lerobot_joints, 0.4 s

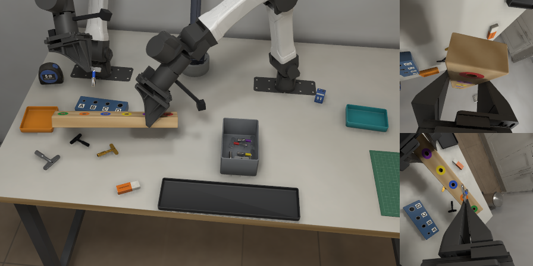R joints -5 -34 117 56 73 103, 330 -234 1071, 65 23 -72, 76 -29 59, 2. L joints 55 14 104 13 92 -35, 366 -80 933, 46 -59 -66, 87 18 46, 52. Camera 1241 132 1855, -67 -6 -74, -10 100 1
{"right_j1.pos": -5.4, "right_j2.pos": -34.0, "right_j3.pos": 117.0, "right_j4.pos": 56.1, "right_j5.pos": 73.0, "right_j6.pos": 103.4, "right_grip.pos": 3, "left_j1.pos": 54.9, "left_j2.pos": 13.6, "left_j3.pos": 104.1, "left_j4.pos": 13.4, "left_j5.pos": 92.3, "left_j6.pos": -35.3, "left_grip.pos": 69}

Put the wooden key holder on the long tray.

{"right_j1.pos": -5.0, "right_j2.pos": -30.5, "right_j3.pos": 122.5, "right_j4.pos": 47.3, "right_j5.pos": 73.1, "right_j6.pos": 104.1, "right_grip.pos": 0, "left_j1.pos": 57.2, "left_j2.pos": 26.9, "left_j3.pos": 88.8, "left_j4.pos": 10.7, "left_j5.pos": 97.6, "left_j6.pos": -39.2, "left_grip.pos": 55}
